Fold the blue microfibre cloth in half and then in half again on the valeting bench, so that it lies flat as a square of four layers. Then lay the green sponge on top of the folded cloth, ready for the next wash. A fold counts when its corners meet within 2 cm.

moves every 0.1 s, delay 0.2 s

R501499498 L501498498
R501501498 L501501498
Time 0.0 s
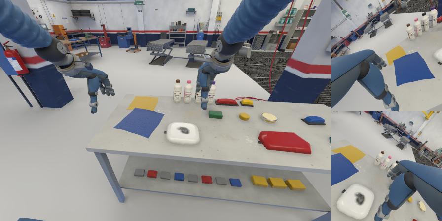C535 R550582404500600500510500600153t526483696i537667699m507668700r478668694e558452281 L414588402500600500490500400154t526517696i537333698m507332700r478331694e401450286

R501509499e500514508 L501508499e500514509
R501518499e501523508 L501517499e500523509
R501526499e501531508 L501525499e500531508
R501526499e502533506 L501526499e500533506
R501519499e501527506 L501519499e499527506
Le500518506
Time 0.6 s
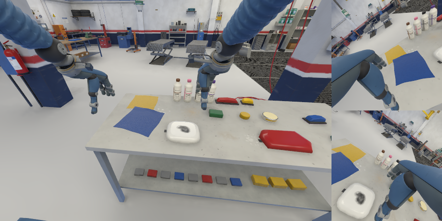C535 R550583404500600500510500599153t526483696i537667699m507668700r478668694e557454281 L414589402500600500490500401154t526517696i537333698m507332700r478331694e401451287

hold
hold
hold
hold
hold
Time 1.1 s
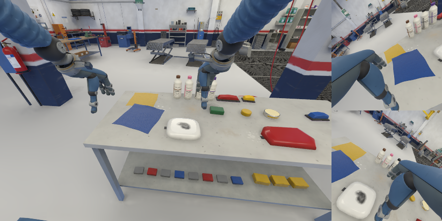C535 R550582404500600500510500599153t526483696i537667699m507668700r478668694e558452281 L414587402500600500490500401154t526517696i537333698m507332700r478331694e401450286

Li497500500m500520499r500508501
Li494500500m500562484r500543498
Li492500499m502587447r502592463
Li493500499m504567427r503588424
Lm503529444r500546426
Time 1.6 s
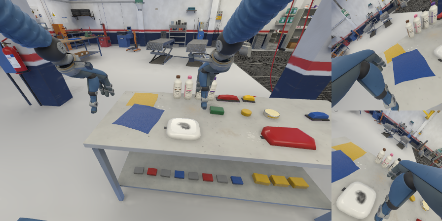C535 R550582404500600500510500599153t526483696i537667699m507668700r478668694e558452281 L414588402500600500490500400134t526517696i532333698m507382689r479366693e401450286

Lr501510461
Lm500501493r502502489
Lr501500492
hold
Ri497500500m500480499r500492501
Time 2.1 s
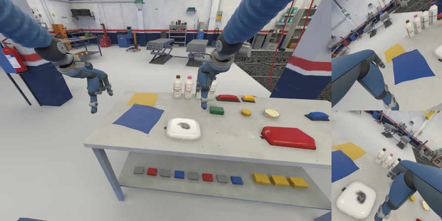C535 R550582404500600500510500599153t526483696i537667699m507668700r478668694e558452281 L414588402500600500490500400108t527518696i527337699m511430621r481437612e401450286

Ri494500499m500438484r500457498
Ri491500499m502413447r502408463
Rm504433426r503412423
Ri496500500m503471444r500455425
Rr501491457
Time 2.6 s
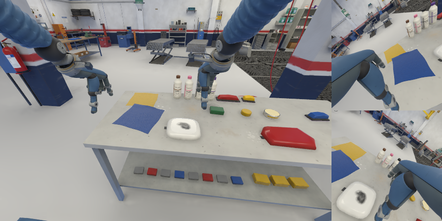C535 R550582404500600500510500599124t526483696i531667698m508599677r480611686e558452281 L414588402500600500490500401108t527518696i527337699m510430620r481435607e401450286

Rm500499493r502500487
Rr501499494
R497500499500499500500t500506502i500494502 L502499501500501500500t500494502i500508501
R487501499500495500500t500512502i500488502r500500498 L505501508500504500500t500488502i500513501
R473505500500491500500i500488501 L508505518500507500500
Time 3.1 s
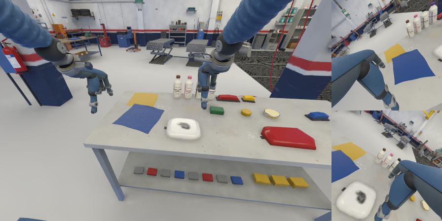C535 R550582404500600500510500599109t526482696i527665698m510570620r482565608e557452281 L414588402500600500490500401108t527518696i527337699m510430620r481435607e401450286

R459509502500486500500t500512500i500490500 L510509529500511501500t500488500i500504498
R449513503499483500500t500510499i500491499 L512512537500514501500t499490500i499507499
R444516503499481500500t500510500i500490500 L513515540500516500500t499490500i499511500
R443519503499480500500t500511500i500489500 L514517540500516500500t500490500i500512500
R444521502499479501500t500512500i500488500 L513519539500516500500t500490500i500511500
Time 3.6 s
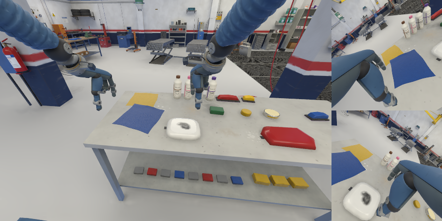C535 R539585405501600499498501600082t527501698i527647700m510570619r482565607e558454284 L416590410499600499480498402082t527500698i527353700m510430620r481435607e396456294

R445524502499479501500t500510500i500489500 L513521538501516500500t500491500i500511500
R446526502499479501500t500510500i500489500 L513523537501517499500t500491500i500511500
R447529502500480502500t500510500i500488500 L513525536501517499500t500491500i500512500
R447531502500480502500t500510500i500488500 L511527534501516499500t500491500i500512500
R449533502500480502500t500509500i500489500 L510530533502516499500t500491500i500506500
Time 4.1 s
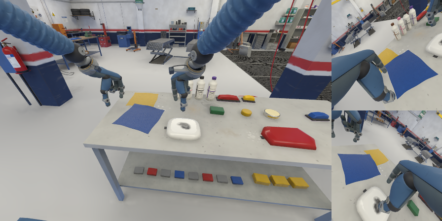C535 R517594406503600497471503596056t527517698i527628700m510570619r482565607e561461294 L422599425497600496458495409058t526485698i526373700m510430620r481435607e386473309

R451535502500480502500t500509500i500495500 L510531531502516499500t500490500i500506500
R453537503499480502500t500510500i500496500 L511533529502516499500t500490500
R454539502499480502500t500504499i500492499m500500499r500500499 L510535527501516499500t500499499
R456542502499479501500t500502500i500498500m500500501r501500500 L510537525501516499500t501491498i501512498m500500497r500500497
R459544502500479502500t500502500m500500501r500500501 L509540522501516499500t500497500i500503500m500499500r501500500
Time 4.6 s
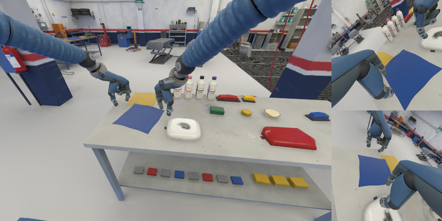C535 R495609407504600496444505582032t527534698i527615700m510570619r482565606e565479311 L426612440496600496437494423035t526469698i527385700m510430620r481435606e382499325

R463546501500482502500r500500501 L507540518501514499500t501490499i501507499m500500498r500500498
R470544501501487502500 L506537514501510499500t500499501i499495501m500500502r500500502
R476539500501493502500 L505532510i499496500
R482531499 L504524507
R488522498 L503517503t500501500
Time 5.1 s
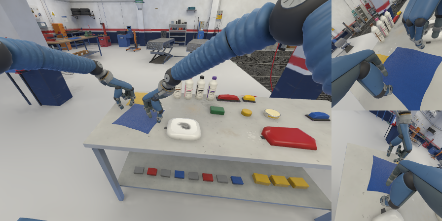C535 R480626408505600496425507566029t527536698i528613700m511570620r482565607e565500322 L429628448496600496423494436026t527462698i528389700m511430619r482435606e385519335

L503509501
hold
R500500499
hold
hold
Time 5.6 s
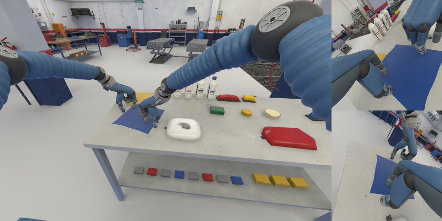C535 R476634408504600496424506565029t527536698i528613700m511570620r482565607e562504324 L430634450496600496423495437029t526464698i527387700m511430620r482435607e386523336

hold
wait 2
R501497497
R501496497
hold
hold
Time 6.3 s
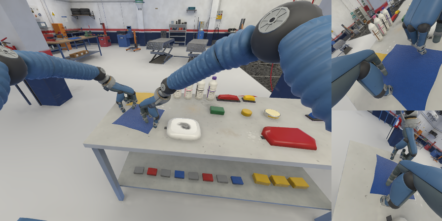C535 R476634408504600497424505565029t527536698i528613700m511570620r482565607e562504324 L430634450496600497423495437029t526464698i527387700m511430620r482435607e386523336

R501498498
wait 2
L501498498
R501501498 L501500498
R501503498 L501502498
R501505498 L501504498
R501505499 L501505499
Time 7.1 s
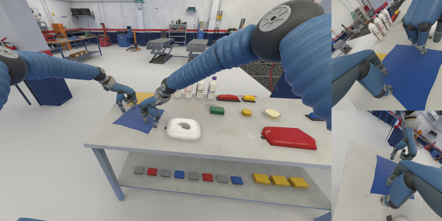C535 R476634408504600497424505565029t527536698i528613700m511570620r482565607e562504324 L430635450496600497423495437029t526464698i527387700m511430620r482435607e386524336

R501505499 L501506498
R501506498 L501506498
R501506498 L501506498
R500506498 L501505498
R500506498 L501505498
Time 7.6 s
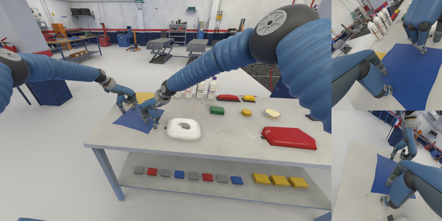C535 R476637408504600497424505565029t527536698i528613700m511570620r482565607e562506325 L430638450496600496423495437029t526464698i527387700m511430620r482435607e387526337

R501506498 L501505498
R501498498 L501498497
Ri499501500
Li500498501
hold
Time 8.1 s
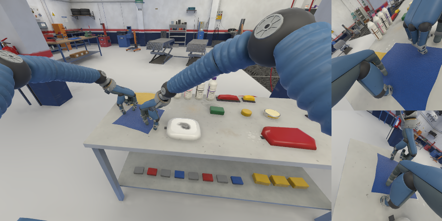C535 R476638409503600497424504565029t527536698i528613700m511570620r482565607e562507326 L430639450497600497423496437029t526464698i527388699m511430620r482435607e386527338

hold
Li499498500
hold
R501499499
R501500499 L500499498500500501500
R501501498
R501501498 L500500498
R500501497 L498500496
R497501495 L495500494
R493501491 L491500489
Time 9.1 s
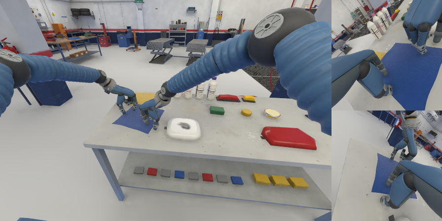C535 R476638408504600497424505565029t527536698i527613700m511570620r482565607e562506326 L430638450496600497423495437029t526464698i527387700m511430620r482435607e386526337

R489501487i499501500 L486500485
R485501484 L480500481
R483501481 L477500478i500502500
R481501480 L474499476
R480501479 L474499475i500503500
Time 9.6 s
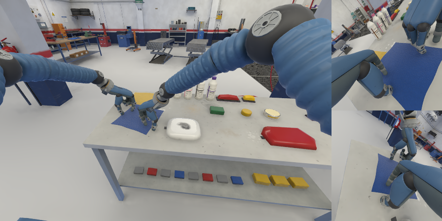C535 R473638406503600497424504565029t527536698i527613700m511570620r482565607e559505324 L426638447496600497423496437031t526464698i527384700m511430620r482435607e382524335

R480501478 L473499474
R479501478 L474499474i500503500
R480501478 L474499474
R480501478 L474499475i500503499
R480501479 L474499475
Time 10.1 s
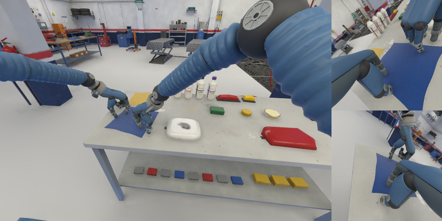C535 R465638399503600497425504565029t527536698i527613700m511570620r482565607e550500321 L416638437496600498423496437030t527464698i527386700m511430620r482435607e370519327

R479501479 L474498475
R479501478 L474498475
R480501478 L474498475
R480501478 L475498475
R480501478 L475498475
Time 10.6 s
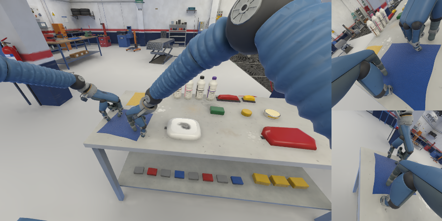C535 R457638392503600497425504565029t527536698i527613700m511570620r482565607e541497317 L406638428496600498423496436029t527464698i527387699m511430620r482435607e361516319

R479501478 L475498475i500499500
R479501478 L474499475
R479501478 L475499476
R479501478 L474499475
R479501478 L475499475i499501501
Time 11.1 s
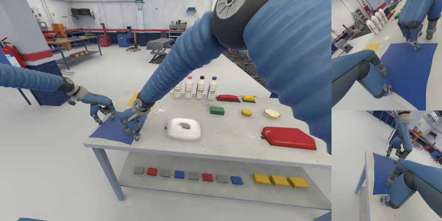C535 R449638385503600497425504566029t527536698i527613700m511570620r482565607e533495313 L396638419496600498423496436030t526464698i527386699m511430620r482435607e353515311

R480501479 L475499475
R481501480 L476499477
R483501482i499501500 L479499479
R486501484 L482499482i500502499
R489501487 L487499486i500503499
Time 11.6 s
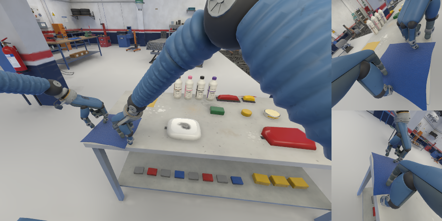C535 R442638378504600497425504566029t527536698i527613700m511570620r482565607e531496312 L386638411497600498423496436030t526464698i527385701m511430620r482435607e345515302

R493501490 L492499490
hold
hold
hold
hold
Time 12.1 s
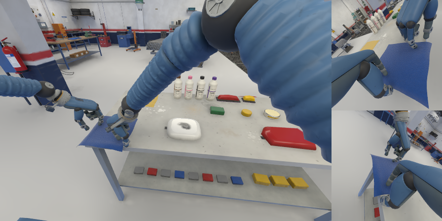C535 R438638375504600497425505565029t527536698i527613700m511570620r482565607e531496312 L382638407497600497423496437029t527464698i527387700m511430620r482435607e343515299

Ri499501500e513518515
R500500496499499500500t500495500i499507500 L500497498t500505500i499496499
R500496496499496500500i498508500 L501491498i499495499
R501491497500493500500i498508500 L501483497i499494500
R501484498500491500500i499506500 L501475494t500502500i499497500
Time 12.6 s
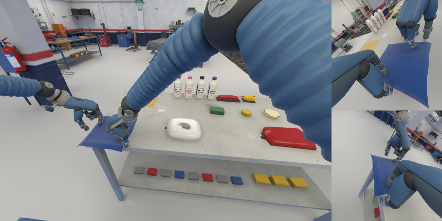C535 R438638375504600497424505565031t527535698i527614699m511570620r482565607e532497313 L382638407496600497423495437031t526465698i527386700m511430620r482435607e343515299

R502478497501490502500i500499500 L499472486501500499500i500499500
R502476493504491506500 L496475477504500495500
R503480485506492510500i501496500 L494480470507500491500
R501486479506493512500 L493487470509500489500
R501489482506496511500i500498500e471474473 L494492474508500489500e471533461
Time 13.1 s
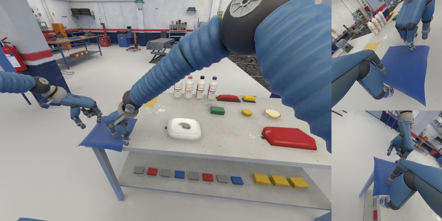C535 R438632373501600499417501556038t527531698i526621700m511570620r482565607e542495316 L381630403498600499423498436038t526469698i527381699m511430620r482435607e337513288

R502492487506498509500e483487485 L495495478507500490500e478532469
R504494491506499509500e502498500 L497496482506500491500e482531473
R506495492506500509500e509501506 L498496481505501492500e482535470
R506496492507500510500e506503505 L497495477506501491500e481544464
R504498488507500510500e503505505 L495494473507501490500e480560456
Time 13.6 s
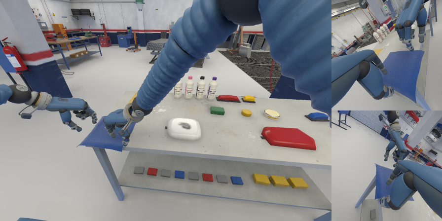C535 R438629369486599507415484551037t527531698i527619700m511570620r482565607e535485308 L380628395512599511424516437038t526469698i527381699m511430620r482435607e327525272

R503500486507500510500e502509507 L495496472508500489500
R502503486507500511500e502513510 L497498473508500489500e489583453
R502505488506501511500e503517513 L498499474508500489500e496581457
R503508490506501511500e504522516 L498500474507500489500
R503510490507502512500e507527520 L496502472507500489500
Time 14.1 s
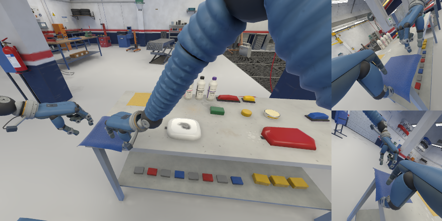C535 R438628366473595516419469549037t527531698i527619700m511570620r482565607e536485308 L379627389523595520426531440038t526469698i527381699m511430620r482435607e321549256

R504515489509503514500e511540528 L495505468509501487500e510558460
R503520489511505517500e517555536 L493508464512501484500e515561456
R503524489512506518500e524573543 L492514463514501482500e521566456
R503527491513508519500e524584542 L492519464514500481500e527569461
R503527493513508518500e523590537 L493524469513500482500e532570470
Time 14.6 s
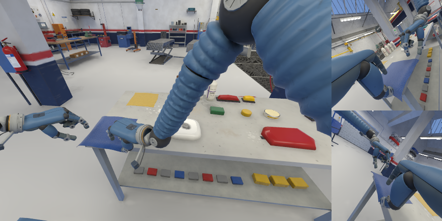C535 R438632363458586528427450547037t527531698i527619700m511570620r482565607e539495316 L378627379538587532433549445038t526469698i527381699m511430620r482435607e323576238

R502527495512508517500e522594531 L496529474512501483500
R499526498510507513500e521585523 L499532482509501487500
R497523501507505510500e524576517 L502534490507501490500
R494518506e523560511 L506532499
R491513510e522546507 L510529506e510517512
